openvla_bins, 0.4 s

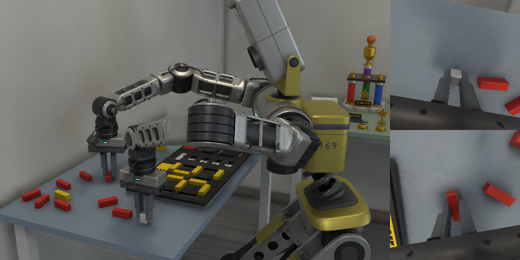R -267 131 1413, 0 95 32, -100 -3 8, 15. L -129 214 1155, 1 95 32, -89 -14 43, 17. Base. Camera 592, 0 -95 -31

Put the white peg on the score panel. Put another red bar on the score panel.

147 84 131 128 126 127 0 137 84 135 128 161 139 0 128 128 128
